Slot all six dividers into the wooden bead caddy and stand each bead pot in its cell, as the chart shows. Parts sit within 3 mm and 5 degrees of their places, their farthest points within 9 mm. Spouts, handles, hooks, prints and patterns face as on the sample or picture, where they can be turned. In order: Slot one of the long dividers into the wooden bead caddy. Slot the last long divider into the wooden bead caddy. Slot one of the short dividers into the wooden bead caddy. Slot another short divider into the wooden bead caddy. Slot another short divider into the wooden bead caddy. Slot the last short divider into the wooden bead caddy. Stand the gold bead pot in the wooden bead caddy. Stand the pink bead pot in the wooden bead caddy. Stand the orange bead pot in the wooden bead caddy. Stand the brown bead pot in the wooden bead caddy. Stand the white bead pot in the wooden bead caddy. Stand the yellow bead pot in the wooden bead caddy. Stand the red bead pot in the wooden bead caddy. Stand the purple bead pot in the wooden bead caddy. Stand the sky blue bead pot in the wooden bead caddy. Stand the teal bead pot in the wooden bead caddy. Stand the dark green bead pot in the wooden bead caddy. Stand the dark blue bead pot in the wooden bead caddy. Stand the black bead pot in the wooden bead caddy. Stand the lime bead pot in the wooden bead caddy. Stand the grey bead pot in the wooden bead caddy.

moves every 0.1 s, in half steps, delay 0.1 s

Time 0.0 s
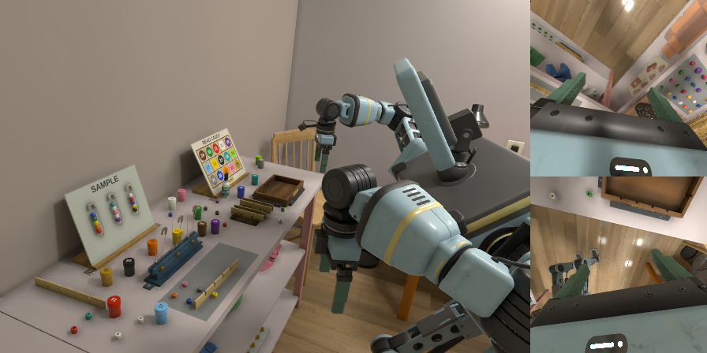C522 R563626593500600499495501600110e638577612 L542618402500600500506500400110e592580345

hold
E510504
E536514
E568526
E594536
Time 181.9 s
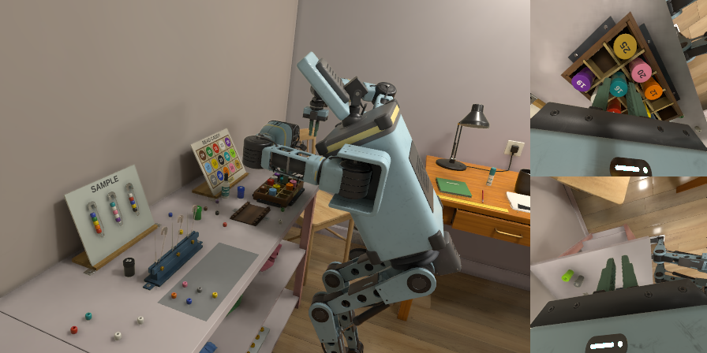C522 R568627700500600500592500461013e645572706 L533659630500600500532500405028e503605559

hold
hold
hold
hold
L500482500e500482498
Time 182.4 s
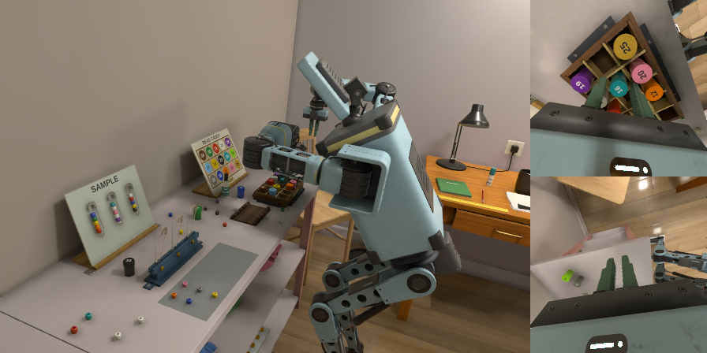C522 R568627700500600500592500461013e645572706 L533660630500600500532500405042e503605559

L495464497500498500500
L476450480500488500500
L454448455500478500500
L431460433500468500500
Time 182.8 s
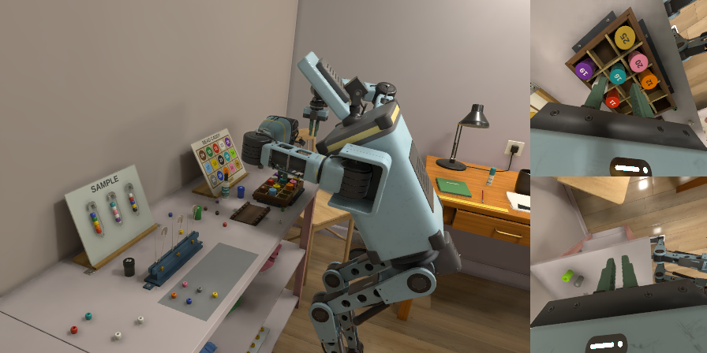C522 R568627700500600500592500461013e645572706 L529652627500600500538500407042e502601557

L417478421500460500500
L412492416500454500500
L412498414500452500500
L414502414498450500500
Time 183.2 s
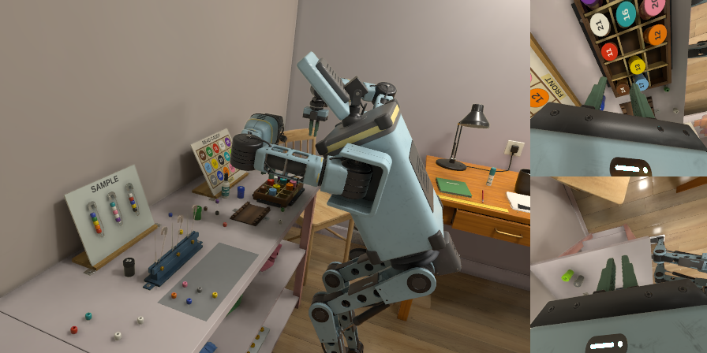C522 R568627700500600500592500461013e645572706 L514647612500600501560501420042e494598538

L414502414498448500500
L414504416500448500500
L412504416500448500500e500498411
L412502416498448500500
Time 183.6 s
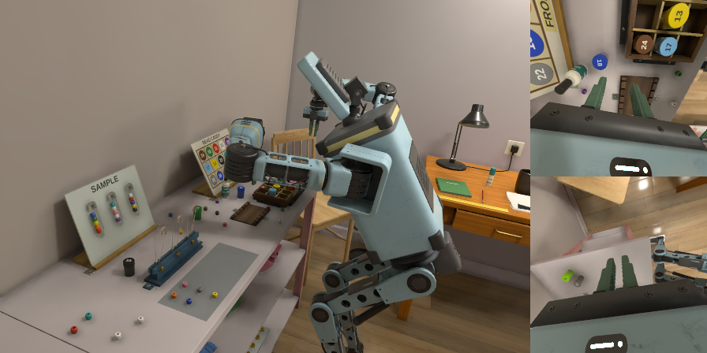C522 R568627700500600500592500461013e645572706 L493648592500600501588500453042e491600517

L412500416498448500500
L412504416500450500500
L412504416500454500500
L414506416500458500500
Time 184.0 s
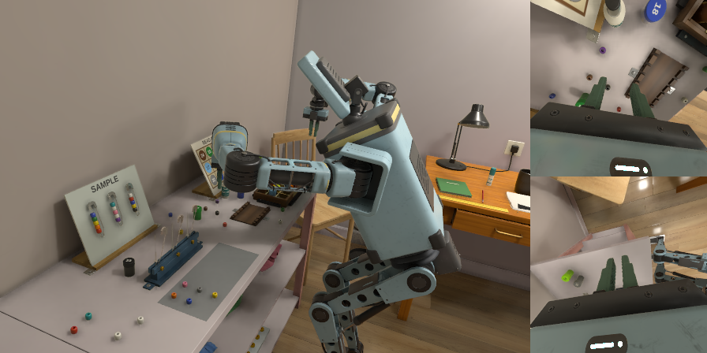C522 R568627700500600500592500461013e645572706 L474648573500600501599500489042e493600500

L417506419498462500500
L429510431498470502500
L444514445500478502500
L463516462
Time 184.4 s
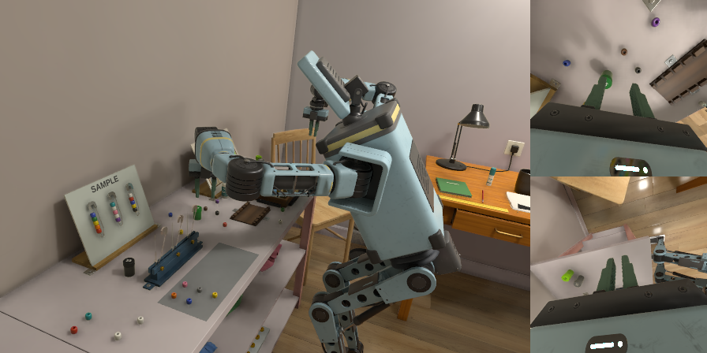C522 R568627700500600500592500461013e645572706 L458650557500600500599500514042e495602490

L478514478
L490510490498500500500
hold
hold
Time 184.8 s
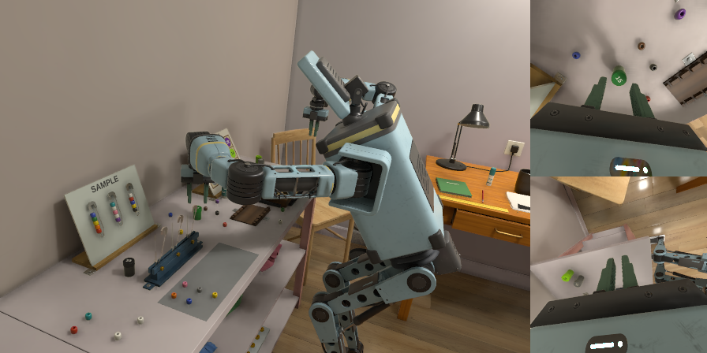C522 R568627700500600500592500461013e645572706 L454653553500600500598500517042e496603488

hold
hold
L498518500e498500502
L498538500500498500500
L498542500
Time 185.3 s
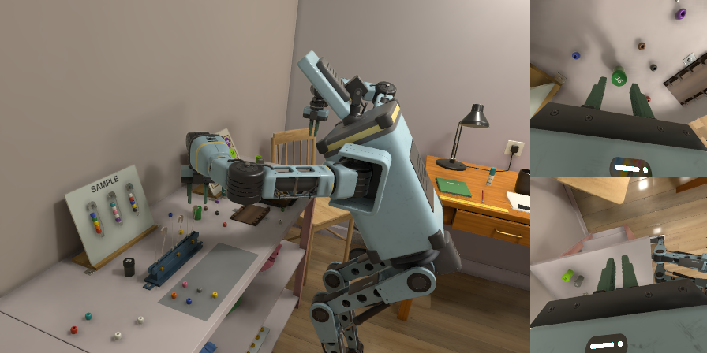C522 R568627700500600500592500461013e645572706 L454654553500600500598500517042e496603488

L500532500
L500518500
L500506500
hold
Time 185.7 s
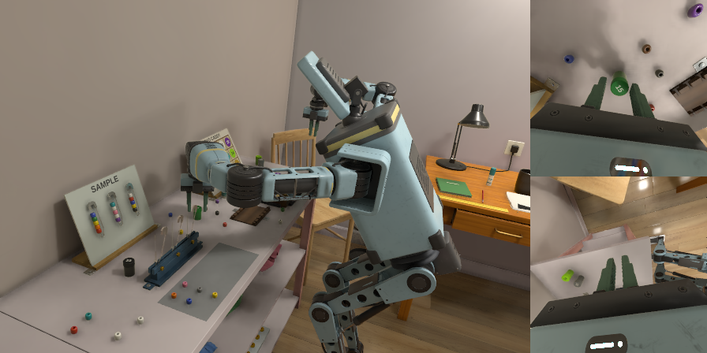C522 R568627700500600500592500461013e645572706 L454661553500600500598500518042e496606488

L500500500500500500483
hold
hold
hold
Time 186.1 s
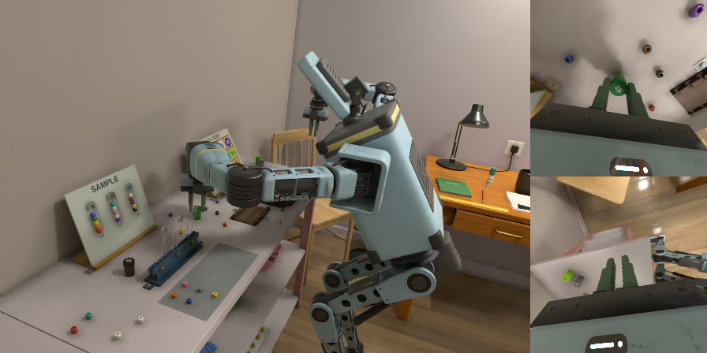C522 R568627700500600500592500461013e645572706 L454661553500600500598500518029e496606488

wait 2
L500484500500498500504
L503464504500496500500
L511440516500486500500
L522430533500472500500
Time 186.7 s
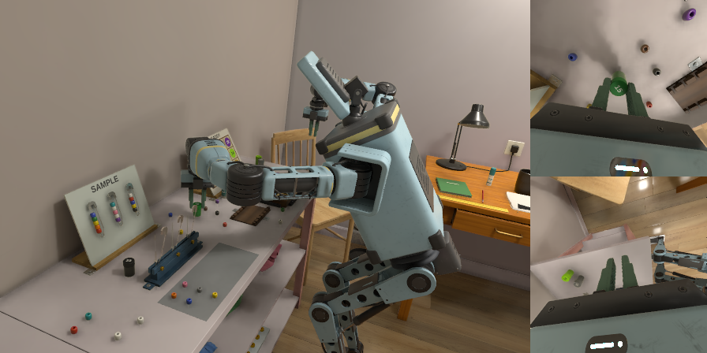C522 R568627700500600500592500461013e645572706 L454656553500600500598500521028e496604488

L540436556500458500500
L556452575500448500500e489472543
L562468587500442500500e487476555
L565480590500438500500e488482561
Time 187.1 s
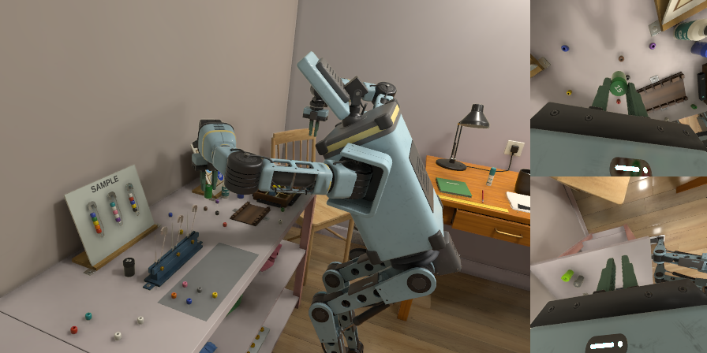C522 R568627700500600500592500461013e645572706 L462645564500600500589500546028e494599494

L565490592500436500500e490484569
L565496590500434500500
L562496589500434500500
L562496589500432500500
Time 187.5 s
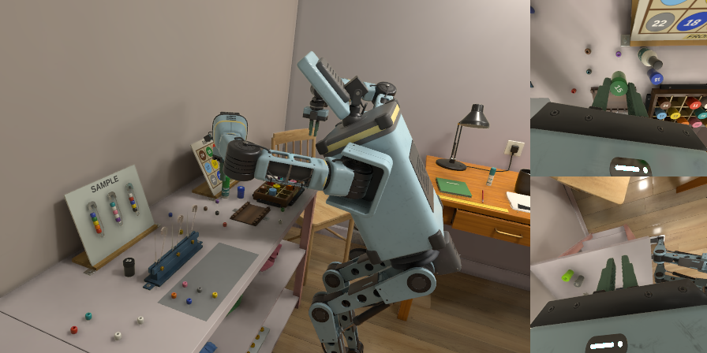C522 R568627700500600500592500461013e645572706 L477642586499600499553501585028e492595509

L564496588502432500500
L570496587502434500500
L577494582500436500500
L584492573500438500500e517480572
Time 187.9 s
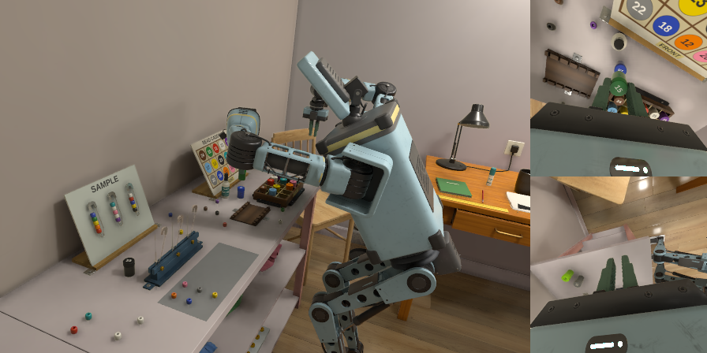C522 R568627700500600500592500461013e645572706 L492641605500600500507500600028e492593526

L592494551502444500500e515478552
L594502528502450500500
L573524510500462498500
L545544502500472498500
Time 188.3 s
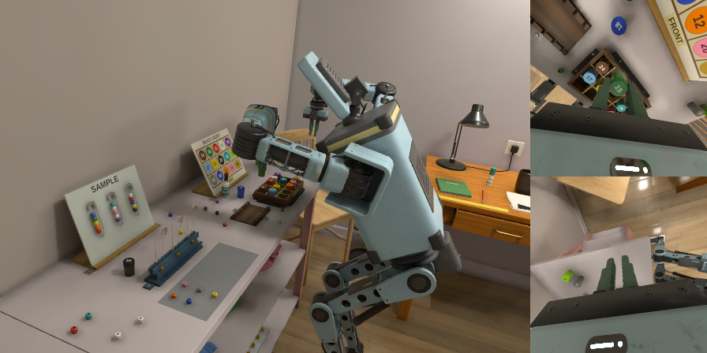C522 R568627700500600500592500461013e645572706 L511641614499600500469500595028e496589538

L520546500
L508532499500496500500
L502516500
L500506500
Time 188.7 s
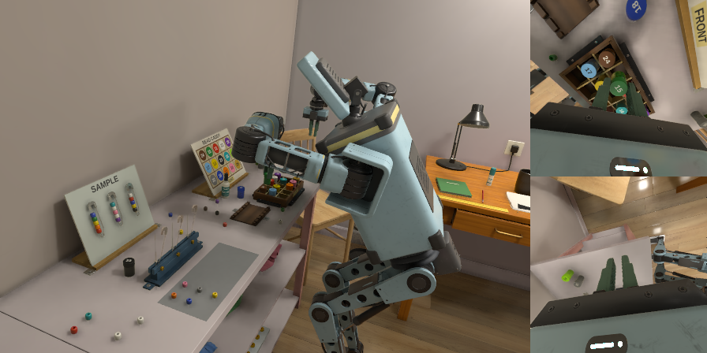C522 R568627700500600500592500461013e645572706 L515649614500600500460500592028e495593540

hold
hold
L500510500
L500522500
L500534500
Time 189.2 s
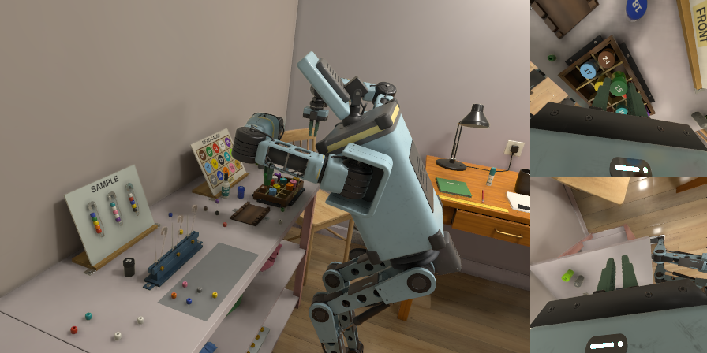C522 R568627700500600500592500461013e645572706 L515649615500600500460500592028e495594540

L500538500
L500532500
L500524500
L502514500
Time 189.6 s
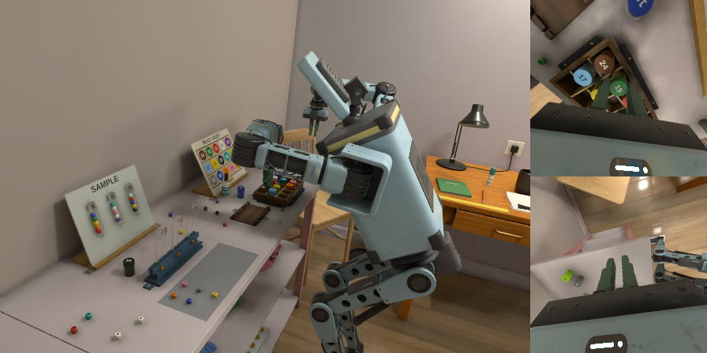C522 R568627700500600500592500461013e645572706 L515657614500600500460500592028e495598540

L500508500500500500514
L500504500
hold
hold
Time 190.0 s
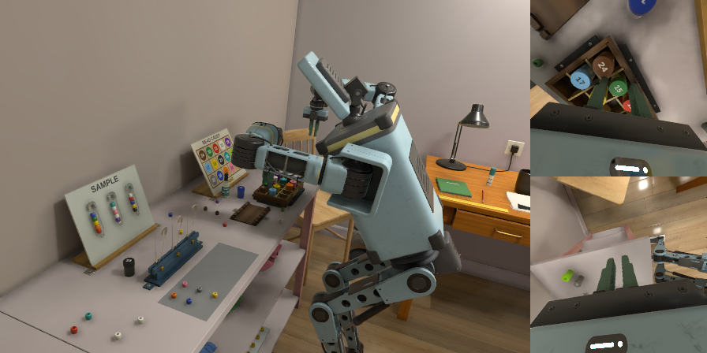C522 R568627700500600500592500461013e645572706 L515659614500600500460500592042e495599540

hold
hold
L498484502
L492466501500498500500
L472452491500496500500
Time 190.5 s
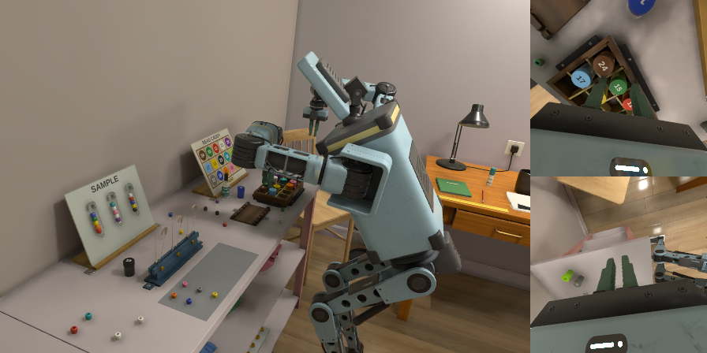C522 R568627700500600500592500461013e645572706 L515657615500600500460500592042e495598540

L448450479500494500500
L423468467500492500500
L410490459500490500500
L414508462500492500500
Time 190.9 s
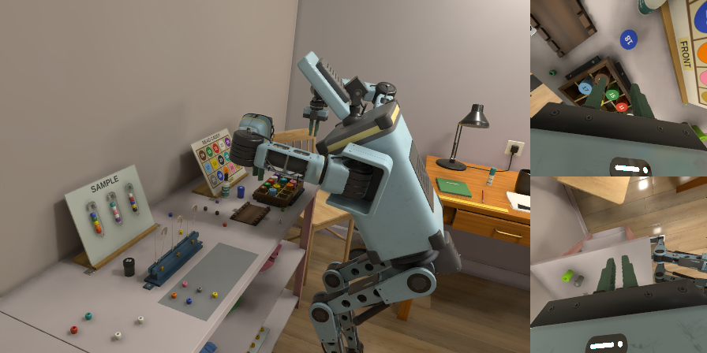C522 R568627700500600500592500461013e645572706 L502649609500600500456500590042e494594534

L432514469500494500500
L456516481500496500500
L474514490
L489510496
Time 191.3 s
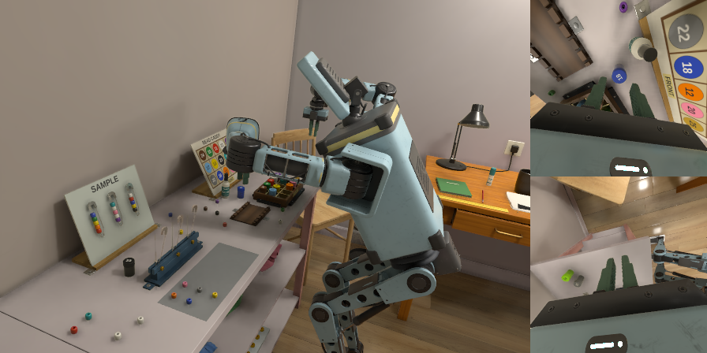C522 R568627700500600500592500461013e645572706 L490652604501600500452500588042e492596527

hold
hold
hold
hold
L502520500
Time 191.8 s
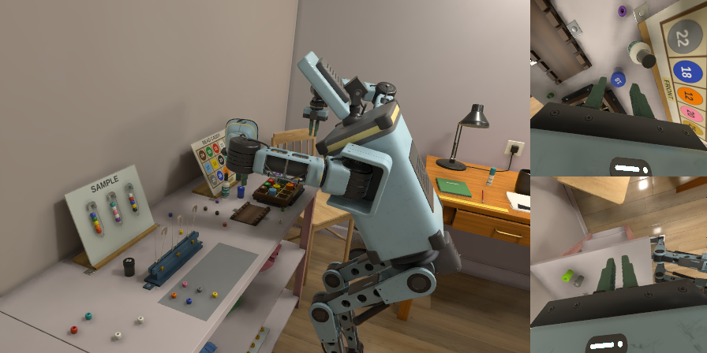C522 R568627700500600500592500461013e645572706 L489653603500600500452500588042e492597526

L502538498
L502542498e498516502
L500532500e500506498
L500518500e500506498
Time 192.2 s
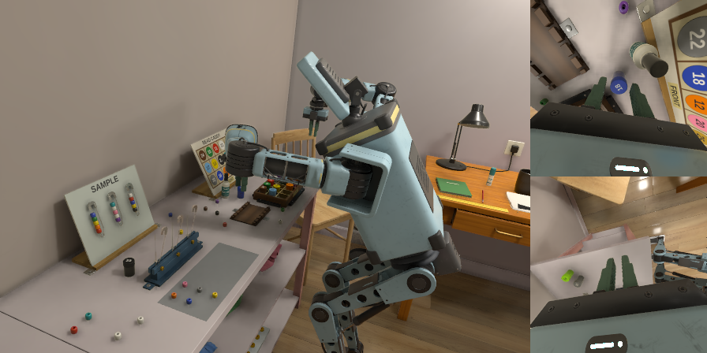C522 R568627700500600500592500461013e645572706 L489660603500600500452500588042e492600526

hold
hold
L500500500500500500483
hold
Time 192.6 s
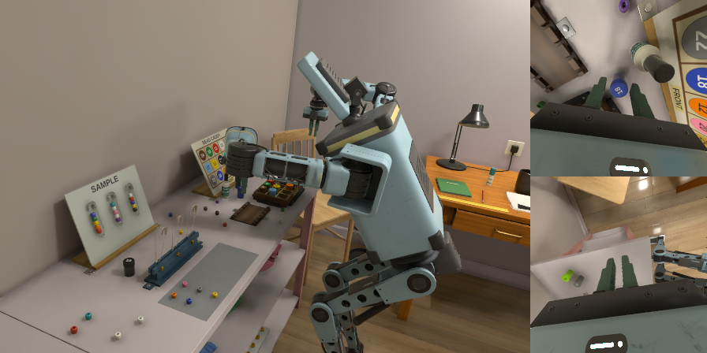C522 R568627700500600500592500461013e645572706 L489661603500600500452500588042e492601526

hold
hold
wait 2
L500482500500502500504
L502464500500510500500
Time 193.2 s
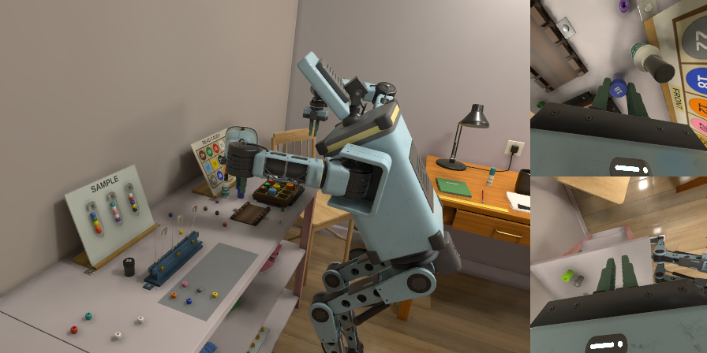C522 R568627700500600500592500461013e645572706 L489661603500600500452500588029e492601526

L508448499500534500500
L514446498500560500500
L528448495500578500500
L539458491500586500500
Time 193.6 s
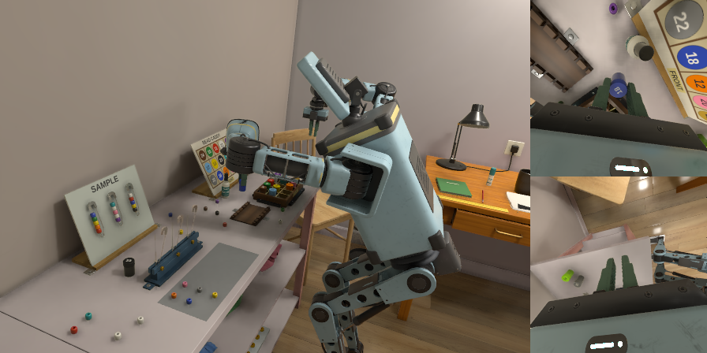C522 R568627700500600500592500461013e645572706 L490652603500600500474500597028e492596526

L547468488500590500500
L549480487500592500500
L549488487500592500500e501492492
L549494489500590498500
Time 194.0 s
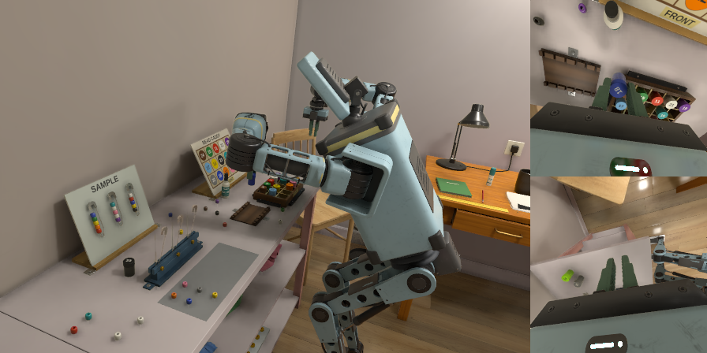C522 R568627700500600500592500461013e645572706 L500644601499600500539500592028e492594524

L549498489500590498500
L549502489500592500500
L547500490500592500500
L549502491500592500500
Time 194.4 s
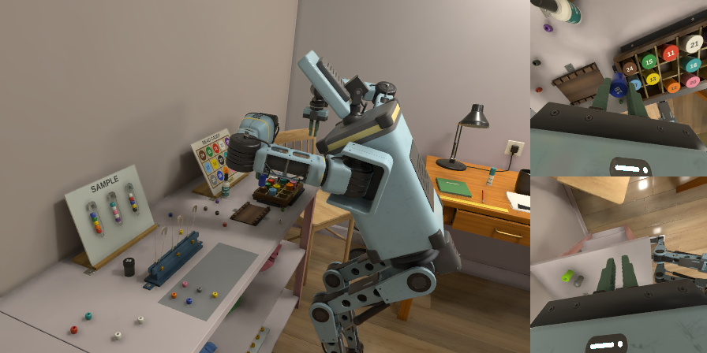C522 R568627700500600500592500461013e645572706 L510644598500600500588500547028e492594523

L551502491500592500500
L552502495500592500500e500504512
L553502499500592498500e501502518
L554502505500592498500
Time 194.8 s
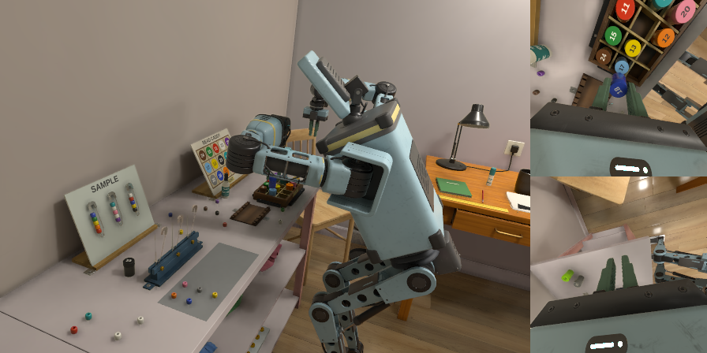C522 R568627700500600500592500461013e645572706 L521644597499600501598501481028e492596525

L550502520500590500500
L542506533500584500500
L532510541500572500500
L523514539500558500500
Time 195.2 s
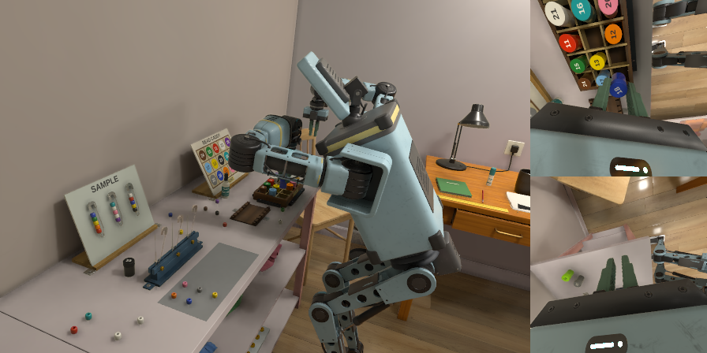C522 R568627700500600500592500461013e645572706 L531645600500600500566500425028e493598534

L515520526500538500500
L507520515502518500500
L501514508502506500500
hold
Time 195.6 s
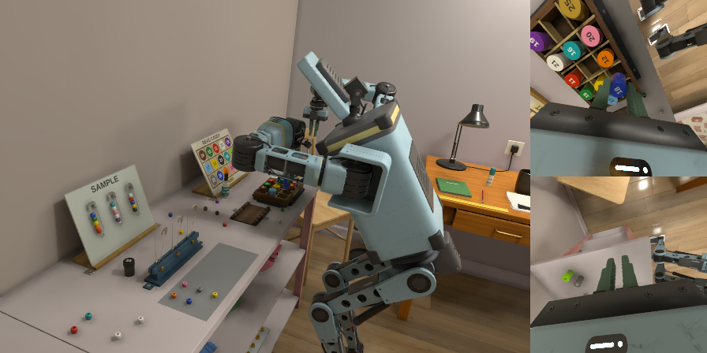C522 R568627700500600500592500461013e645572706 L535649606500600500541500409028e495601541

L500500500
hold
L500502498
L500512498
L498522498
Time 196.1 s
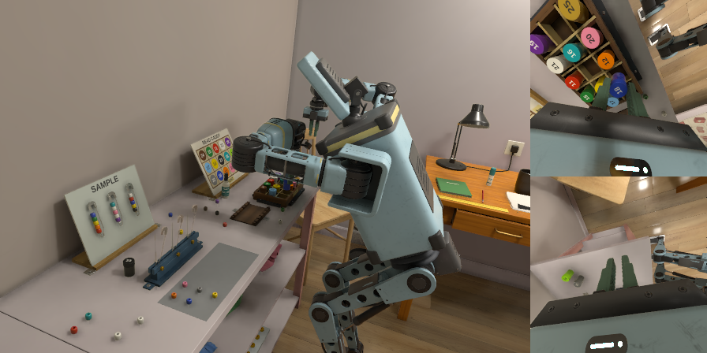C522 R568627700500600500592500461013e645572706 L535650607500600501540501408028e495601541

L498532500
L500538500
L502534500e500512500
L500524500
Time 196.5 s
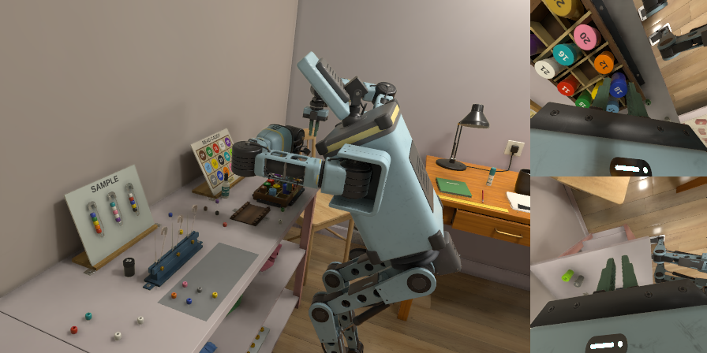C522 R568627700500600500592500461013e645572706 L535657607500600500540500408028e495605541

L500514500
L500508500502500500514
L500504500
L500502500500500500500
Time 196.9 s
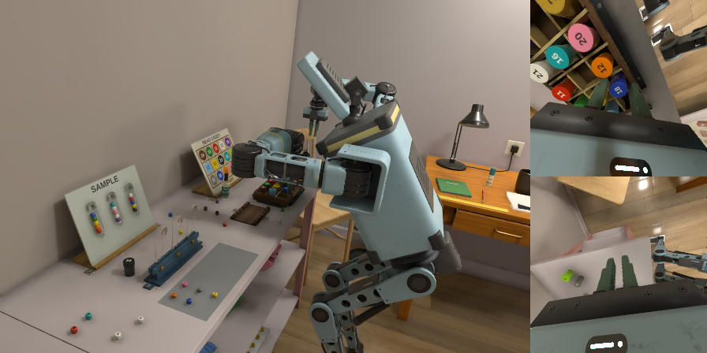C522 R568627700500600500592500461013e645572706 L535660607500600501540501408042e495606540

hold
hold
hold
L498480500
L493462497
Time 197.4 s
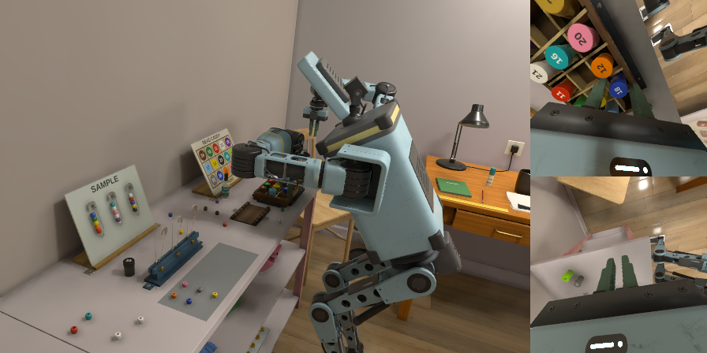C522 R568627700500600500592500461013e645572706 L535660607500600501540501408042e495606540

L473448482500498500500
L447446463498496502500
L419460445498494502500
L403478434498494502500
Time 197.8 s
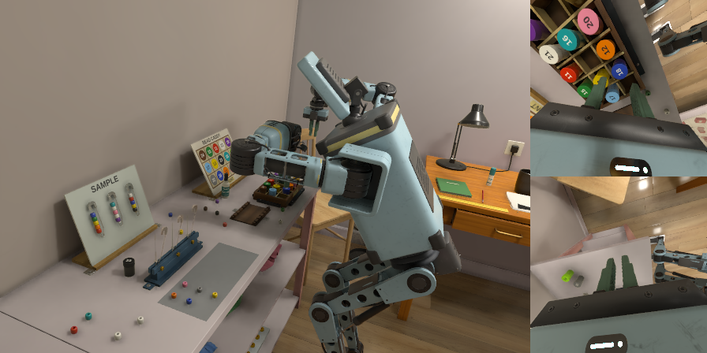C522 R568627700500600500592500461013e645572706 L529650603499600501541501409042e493601534

L396490427498494502500
L394496427498494502500
L394502427496492503500e504498406
L396502427497492505500
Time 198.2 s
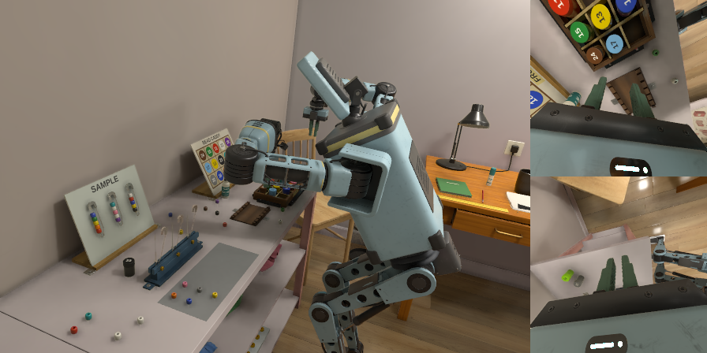C522 R568627700500600500592500461013e645572706 L510647590498600500545501411042e491601513

L396502427499492504500
L396504427497492505500
L393502425497490505500
L397502423497490505500
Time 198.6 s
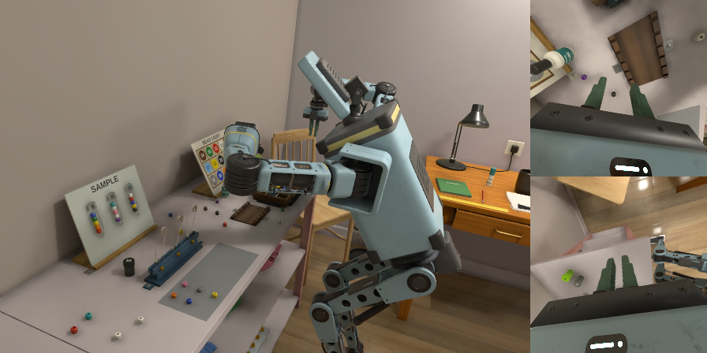C522 R568627700500600500592500461013e645572706 L485647572495600498551501414042e493601496

L402502418497490505500
L409500412497492505500
L416500405497492505500
L423502398497490505500e523496447
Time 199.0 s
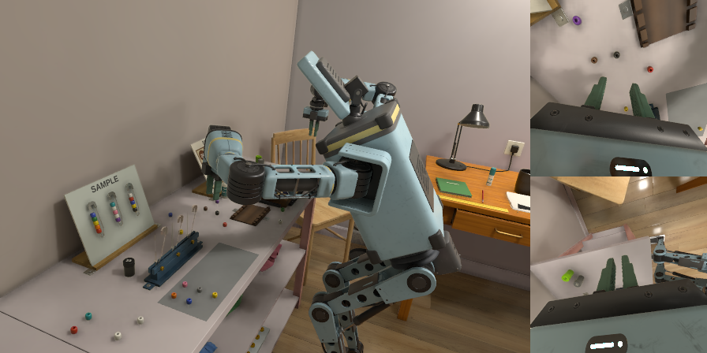C522 R568627700500600500592500461013e645572706 L464648554493600496557500418042e497602486

L430502392497490505500e525492449
L438500389497490505500e524498453
L443500386499492504500
L449504383496492503500
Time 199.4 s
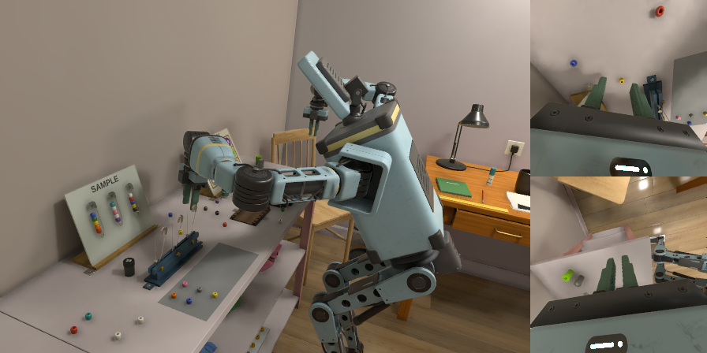C522 R568626700500600500592500461013e645572706 L449648531491599493562501422042e502601475

L449498383497492505500
L449502383496492503500
L447502383496492503500
L447502383496492503500
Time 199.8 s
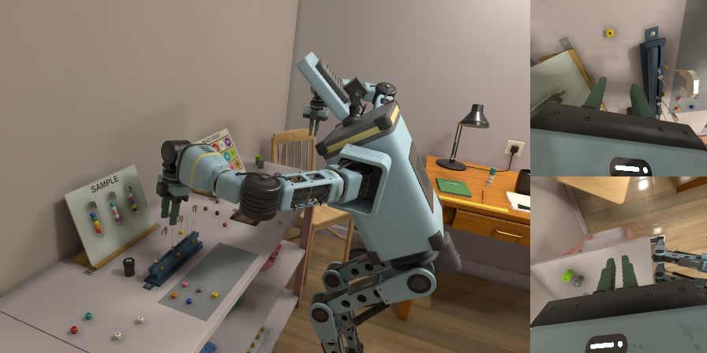C522 R568627700500600500592500461013e645573706 L438648506489599491567500426042e507603467

L449502385497494505500e507494493
L452504389496494503500
L459508404498496502500
L466514425498498502500
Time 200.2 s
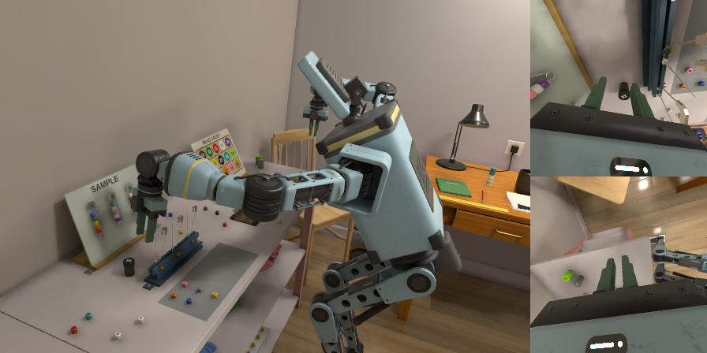C522 R568627700500600500592500461013e645572706 L427649481488599489571500429042e507602466

L475514450
L485516470
L492510487
hold
